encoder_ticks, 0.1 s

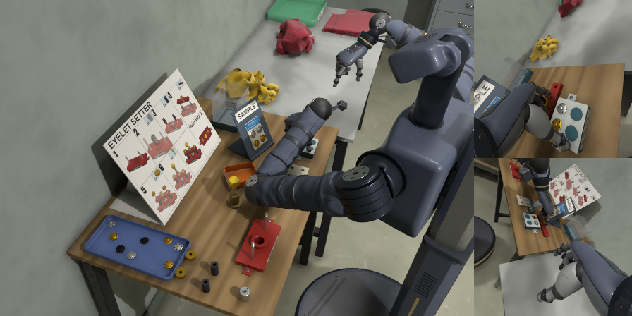R joints 43 83 -29 104 114 -79 -45, 442 -377 152, 0 0 -100, 43 90 0, 57, tips 15 -3 125, 15 96 125, 6 43 74, -10 40 66, -22 39 59. L joints 57 5 -70 108 27 -97 59, 451 -111 39, 0 0 -100, -92 40 0, 71, tips 15 13 123, 15 -102 125, 6 -43 74, -10 -40 66, -21 -39 60. Torso joints 612. Base. Camera -163 919 1004, 49 -56 -67, -75 -66 0
2541,2988,1717,3233,3348,1152,1536,57,15,-3,125,15,96,125,6,43,74,-10,40,66,-22,39,59,2694,2101,1254,3282,2353,947,2716,71,15,13,123,15,-102,125,6,-43,74,-10,-40,66,-21,-39,60,612,0,0,2048

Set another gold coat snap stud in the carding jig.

2541,2987,1717,3235,3347,1152,1538,58,15,-3,125,16,96,126,6,43,74,-10,40,66,-21,39,59,2697,2101,1257,3285,2356,943,2716,71,15,13,123,15,-106,123,6,-43,74,-10,-40,66,-21,-39,60,612,0,0,2048
